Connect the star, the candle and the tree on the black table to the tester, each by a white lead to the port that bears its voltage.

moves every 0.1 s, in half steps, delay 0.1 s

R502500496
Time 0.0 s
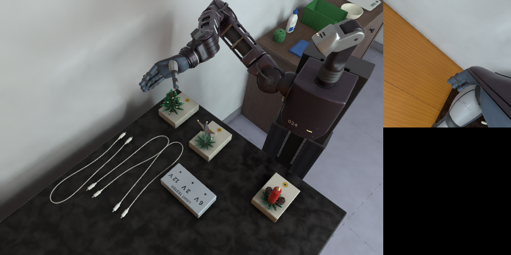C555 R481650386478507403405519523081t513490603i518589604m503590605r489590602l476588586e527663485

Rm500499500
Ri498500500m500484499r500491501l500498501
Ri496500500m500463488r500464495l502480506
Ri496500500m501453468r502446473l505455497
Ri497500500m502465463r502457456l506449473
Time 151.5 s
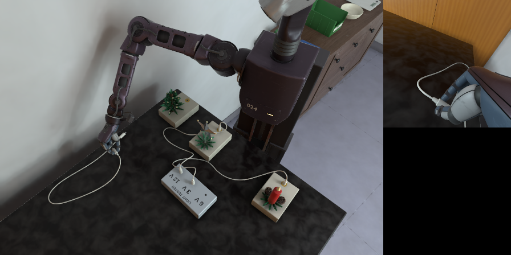C555 R429749390523593471428496431003t513526605i514547605m506537556r491535550l482534545e462664459

R500512484504462504500
R500518484505462507500e483514464
R500522484505462507500t500506498e480512458
R499524486507462509500t500508498i501493499l501500499e482512452
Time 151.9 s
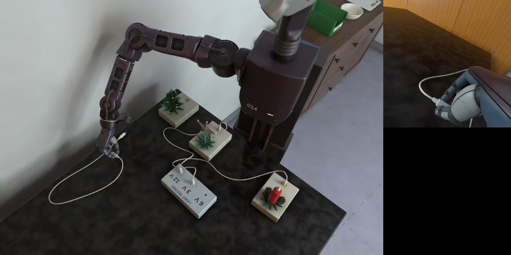C555 R429753387526595482451497413003t513526605i514547605m506537556r491535550l482534546e459667452

R499526488507462509500t500506498i501495499
R503532492507462509500
R503534494507464511500i501494498
R503534494505470511500
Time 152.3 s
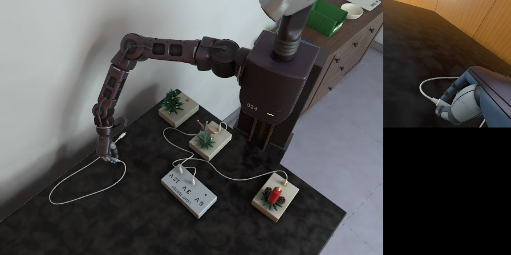C555 R428759386524597493476499403003t513527604i514547606m506537556r491535550l482534545e456670443

R502534496503476508500
R502534498503482506500
R502526498504488504500l500500501
R502514498502494502500
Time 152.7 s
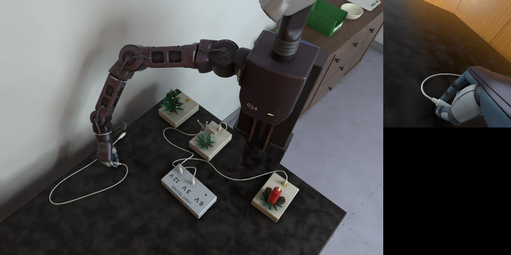C555 R428766386520598498489500401003t513527604i514547606m506537556r491535550l482534545e456675437

hold
Rt501507499
Rt501508498i501493497l500500499
R504500500500500502500i501492497m500501499r500501499
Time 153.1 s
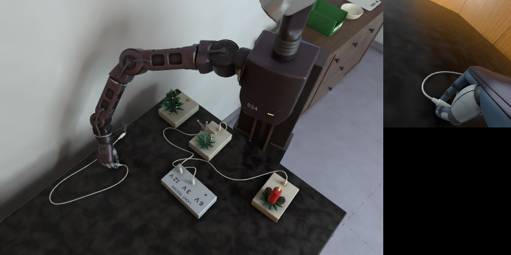C555 R428766385519598498490500400003t513527605i514547606m506537556r491535550l482534546e456676436

R504500498501500510500i501493497
R506500499502500520500t501507498i501493498
R508502499503500528500t500506498i500495498
R508502501503500532500t500505499i500495499
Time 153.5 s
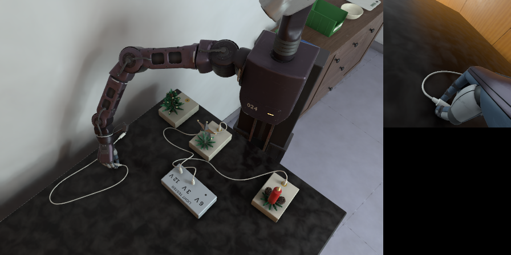C555 R428766385507600500491500400003t513526604i514547605m506538555r491536549l482534545e456673440

R508502501503500536500i500496499m500499501r500499501
R508504501502500538500l501500501
R508506499504500539500t501505499m500499502
R506506499505502537500i501497499r500500501
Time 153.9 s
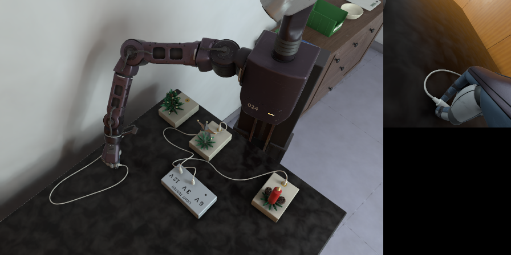C555 R429766385485599501491500400003t513526605i513547606m506537556r491535550l482534546e457671444

R504508498504502539500r500500501l500499501
R504510500504500539500
R504510500504500539500i500498499m500500501r500500501
R504512500505500537500
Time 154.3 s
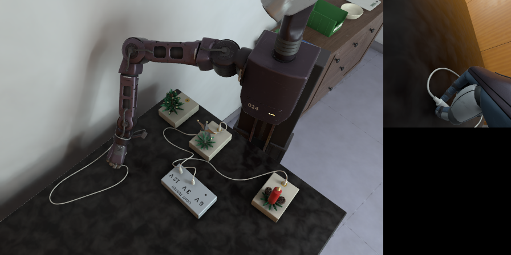C555 R429766385459591504491500400003t513526605i514547605m506536558r491535551l482533547e457672445

R504512500505500537500
R504512500505500537500t501504499
R504512498505500537500
R502512498505500537500
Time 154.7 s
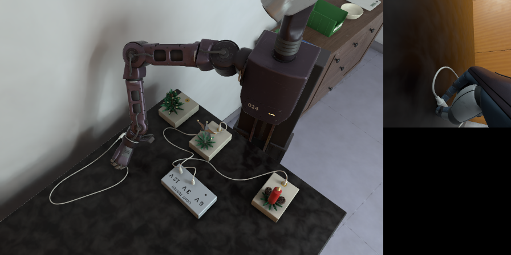C555 R429766385437578506491500400003t512526605i513547605m506536558r491535552l482533547e457676443

R502512500503500532500
R502512500503502528500
R502510500502502518500
hold
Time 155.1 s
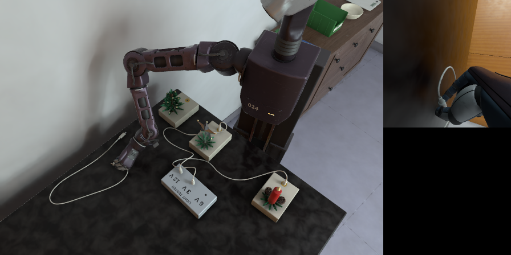C555 R430767385422562507490500400004t512526605i514547605m506536558r491535552l482533547e458681439

hold
hold
Rt502509498i501494499
Rt503512497i502490497m500500498r500500498l501501499
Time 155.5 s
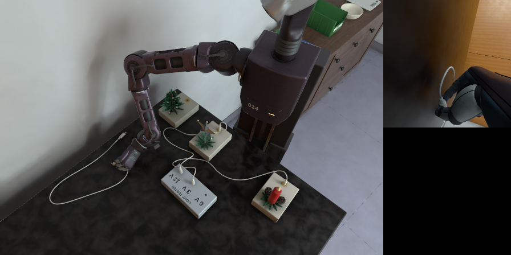C555 R430767385421560507490500400003t512526605i514547605m506536558r491535552l482533547e458682439

R498502500m500500497l501501498
R498480500
R500452498m500500497r500501498l500500498
R515426487501502490500t501510497i501491497
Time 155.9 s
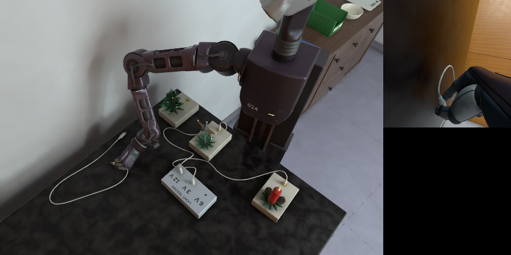C555 R429761385421561508490500400002t514527605i514547606m506537555r492535549l482534544e458679442

R536418475504504480500t500507498i500494498m500501499r500501498l500501499
R556430459507504472500t500505498i500495498m500501501r499500500
R565450448507504469500r500500501l500500501
R568464444508504463500m500500502
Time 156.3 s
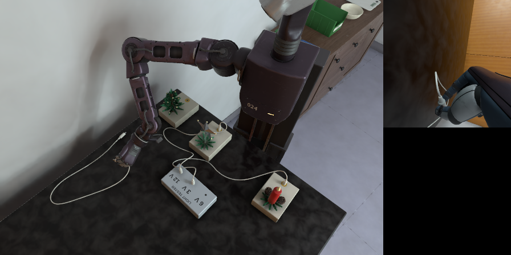C555 R441749377436575513488507401004t513526604i513547605m506537555r491535549l482535544e457671445

R568472444508504463500t501506499
R567476446506502462500r500499501l501500501e489490465
R567478448506502460500
R565478450506500460500
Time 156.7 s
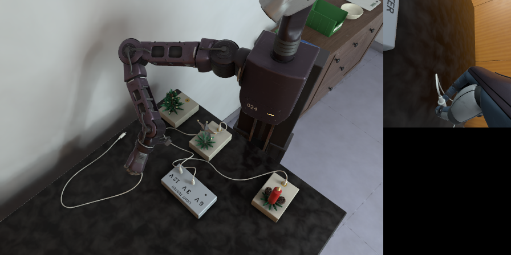C555 R455744366458589517489514402003t513526605i513547605m506537556r492535550l482534545e455670439

R565480452504500462500
R562482456502498462500
R562484460502498460500
R560486463502498460500
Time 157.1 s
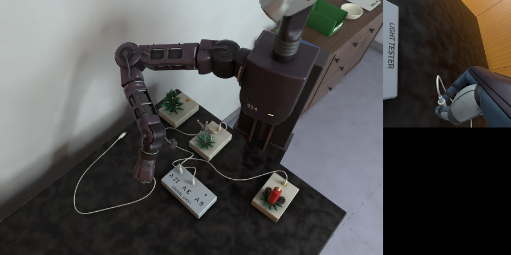C555 R468741358483597518495518402003t514527605i513547605m506537556r492535550l482534545e454669432

R562486464500498462500
R561488468500498462500e496492476
R561488472498498462500
R558490477496498461500
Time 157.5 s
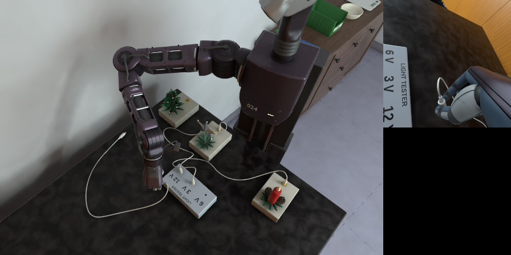C555 R479739352506598517500517402003t514527605i513547605m506537556r492535550l482534545e453668426

R560492482496498461500t500505499
R562494486496498461500
R561496490493500463500
R563500494491500463500
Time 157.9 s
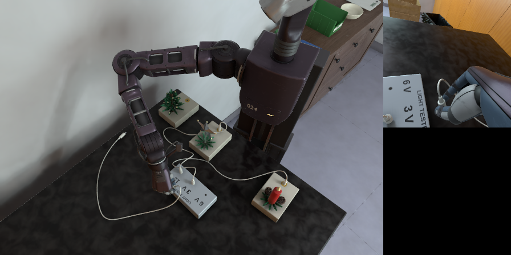C555 R493738348534593513506512401004t513526605i513547605m506537556r492535550l482534545e454670424

R562502500491500463500
R562506506491502463500
R560510508491502465500
R553516511493502467500
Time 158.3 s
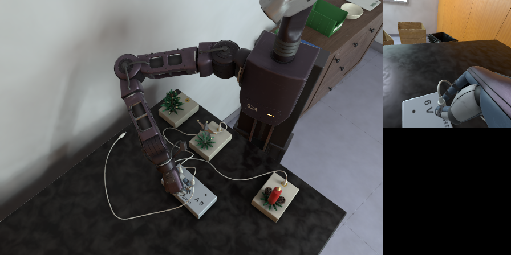C555 R504738349554584508507505400004t513526605i513547605m506537556r492535550l482534545e454674424

R545520512494502473500
R535526511496504480500
R525528508495504486500
R514520503t499506498
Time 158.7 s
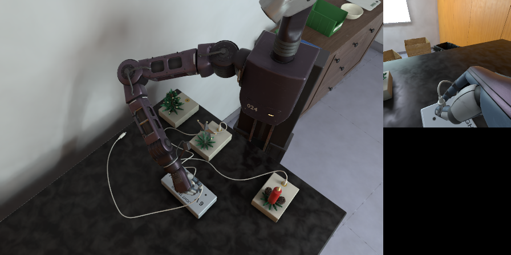C555 R511743351567574504505501400004t513526605i513547605m506537556r492535550l482534545e456681425

hold
hold
hold
hold
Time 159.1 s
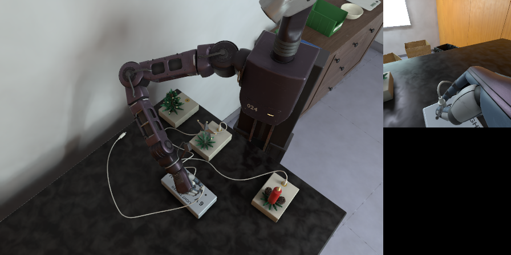C555 R512744351567574503505500400003t512527604i513547605m506537556r492535550l482534545e456682425

hold
R504498502
hold
hold
R504500500500498500500
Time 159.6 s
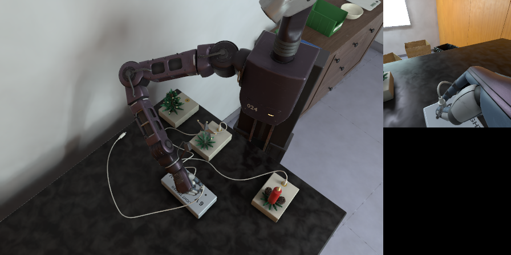C555 R512744351567574503505500400003t512527604i513547605m506537556r492535550l482534545e456682426

hold
Rt502505499
R508506499501500494500
R516516496501500486500
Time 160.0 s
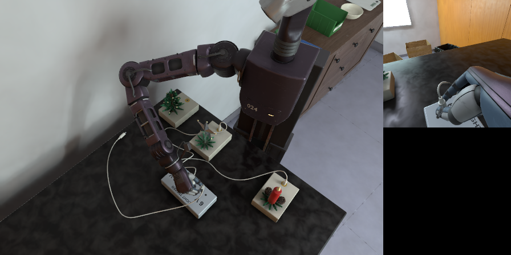C555 R512744351568573504506500400004t513526605i513547605m506537556r492535550l482534545e456683426

R520526496500500480500
R520532496500500480500
R514528497499502486500
R508518499
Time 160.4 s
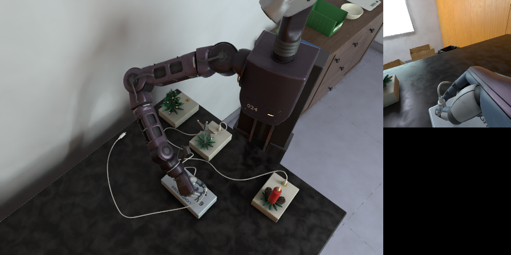C555 R516749350577564504506500400004t513526605i513547605m506537556r492535550l482534545e460692426

R504510500
R504508500
R502506498
hold
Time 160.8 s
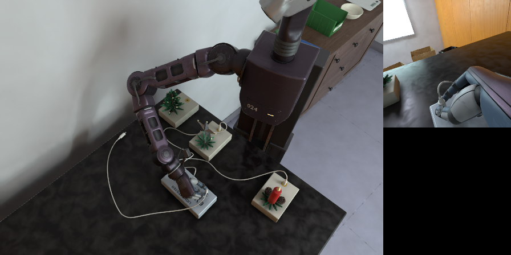C555 R516752350578563503505499400004t514526605i513547605m506537556r492535550l482534545e461694427

Rt499506499
hold
hold
R504496500
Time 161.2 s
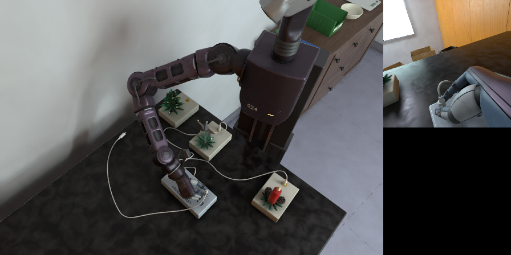C555 R516752350578563504505499400003t513526605i513547605m506537556r492535550l482534545e461694427

R504492500t499507498i501494498
R502492498t500506498
R500496496
R500500496
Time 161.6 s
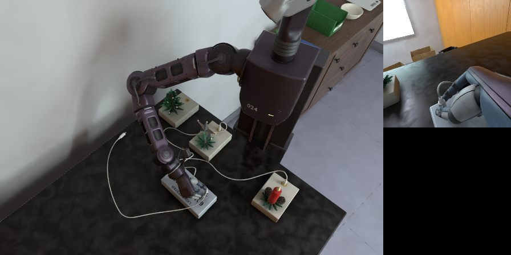C555 R516751350577563503505499400003t512526605i513547605m506537556r492535550l482534545e460693427

R502504498i501495499
R502506500
R502506500
hold
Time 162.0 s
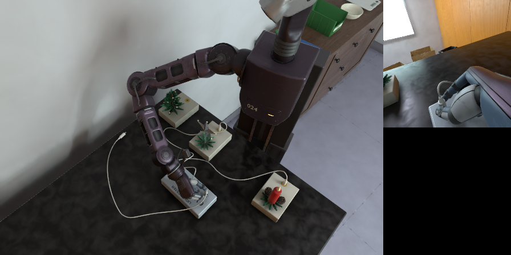C555 R516752350578563504505499400003t513527604i514548606m506537556r492535550l482534545e461694426

hold
Ri501493498
hold
Rt500507498i501492497
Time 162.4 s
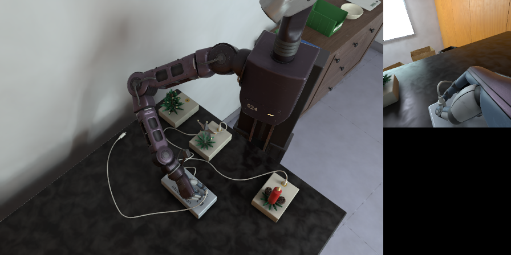C555 R516752350578563504505499400003t513527604i514547606m506537556r492535550l482534545e461694426

R504502500t501511497i502488495m500500499r500501499l500500499
R504506500t501516495i502484493m500500498r500501498
R504508502t502518494i503483493l500500498
R502508502t501519493i503483492m500500498r500501498
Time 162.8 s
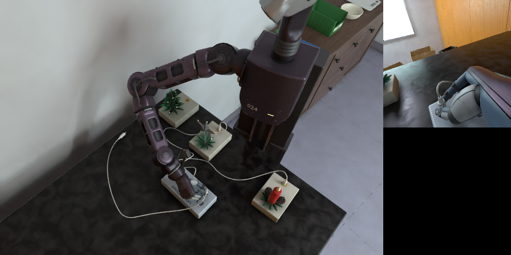C555 R516752350578563503505499400002t513527604i514546605m506537555r492535548l482534544e461695427

R502510502l500501499
R502512502l500501499
R502512500m500501499
hold
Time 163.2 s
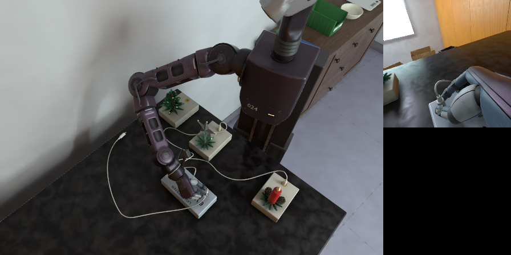C555 R516753351578563503505499400002t514528604i517546605m506537553r492536547l482535543e461695427

hold
hold
R502502500t500509497i500490496
R502498500t499500500i500499500
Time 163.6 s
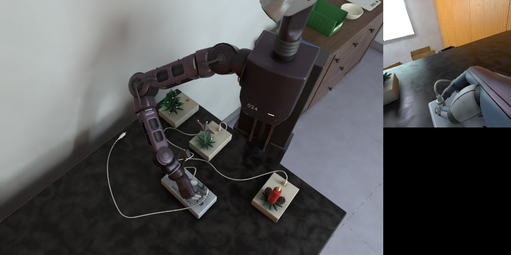C555 R516753351578563503505499400003t514527604i517547606m506538553r492536547l482535543e461695427

R502494500t500498500i500502500
R504492500t500496500i500504500
R504488500t500495500i499507500m500499502r500500501l500500501
R506484501t499496500i497507500m500499505r500499504l501497503
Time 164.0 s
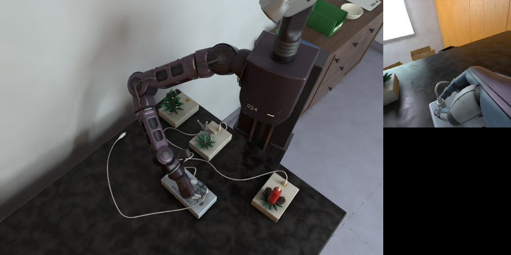C555 R516752351577563503505499400010t514522604i516552606m506538554r492536548l482535543e461694427

R504482502t499500500r500499503l500499503e494484499
R504486502m499500505r500497504l501498503e494484499
R502490500i498500500m499500505r500499503l500500504
Rr500499503
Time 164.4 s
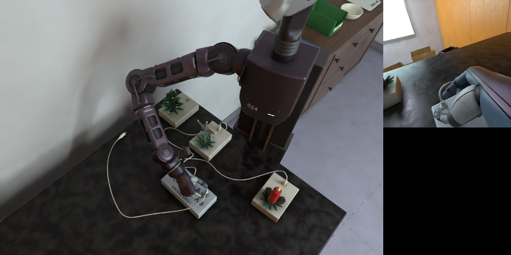C555 R516749351577563503505499400011t513523604i513556606m505537560r492534552l482533547e460691427

hold
Rm500500501r500500502l500500501
hold
Rt500505500i501493500l500500501
hold
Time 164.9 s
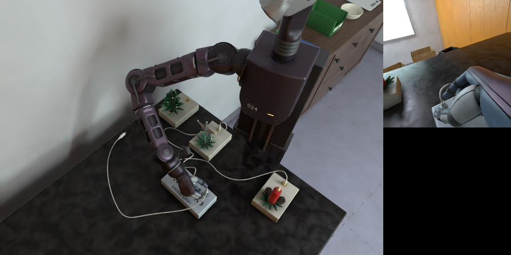C555 R516749351577563503505499400009t513524604i513554606m505537562r492534555l482533550e460691427

Ri501493499
Rt500504500i501493499
Rt499504500i500494500
Rt499504500
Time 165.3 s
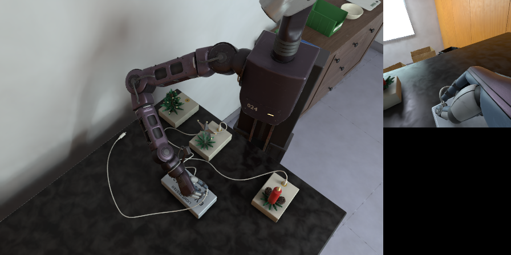C555 R516749351577563504505499400000t513529605i514546606m505537562r492534555l482533550e460691427

Rt499502499i500498499
Rt500506498i501494497m500500499r500500499l501500499
Rt501509497i502491496m500500497r500500497l501500498
Rt501509497
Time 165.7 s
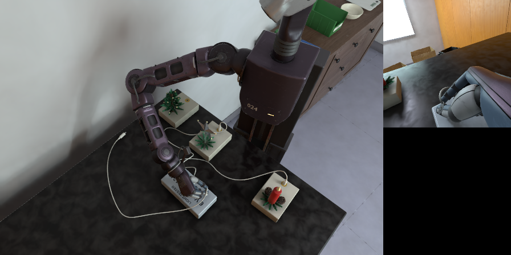C555 R516749351577563504505499400000t513530604i514545605m505537562r492534555l482533550e460691427

R502502500t501509497i502491497m500500497l500500498
R502504500i501491497m500500497r500500498l500500498
R502506498r500500498
R500506498t500509497m500500497r500500498l501500498
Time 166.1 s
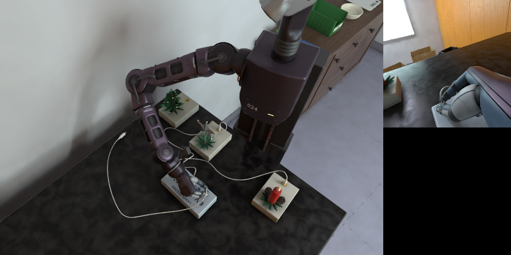C555 R516749351578563503505499400000t514531604i514544605m505537557r492534552l482533547e460692427

R500508498t500510497i501490496r500500498
R500512500m500500498r500500498l500500498
R500512500m500500498r500501498
hold
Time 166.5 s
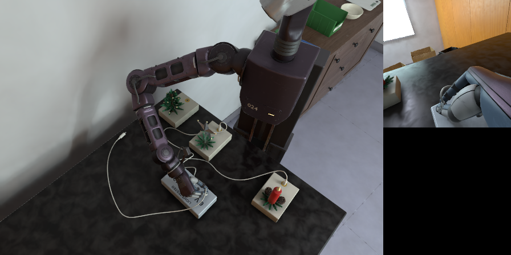C555 R516750351578563503505499400000t515534603i515540604m505537555r492533549l482533545e460693427

Rm500501498l500501499
Rr499501499
Rt499496501i500501501m500499509r500499507l500499506
Rt499492501i499507502m500499507r500499505l500499504
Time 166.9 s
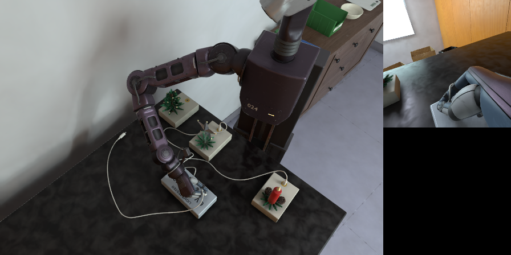C555 R516751351577563503505499400000t514532604i514541604m505536557r492534552l482533547e460693427

R502498498t499489501i498517501
R502496498i498519500m500500503r500500502l500500501
R504494498i498515499m500500502
R504494498i500504500l500500501
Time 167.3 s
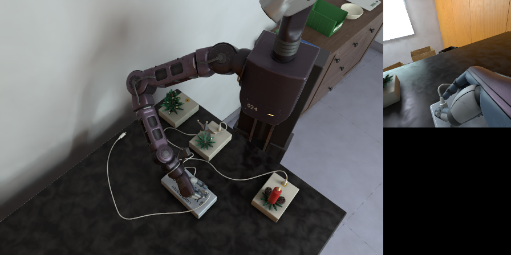C555 R516750351577563504505499400012t513523605i513558605m505536562r492533554l482533549e460692427

R504492498i500498501m500500501r500500501l500500501
R502494498
hold
hold
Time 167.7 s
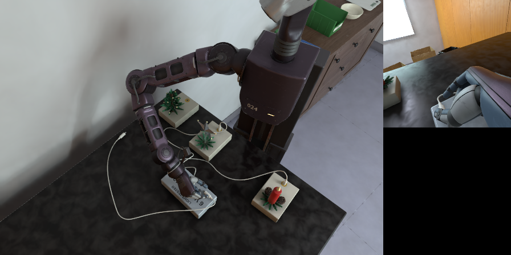C555 R516749351577563504505499400012t513522605i513557606m505536562r492533555l482533550e460692427

hold
R500484502507496507500t500497500i500502500
R496472504513494513500
R492466503518494522500
R492472501524494526500
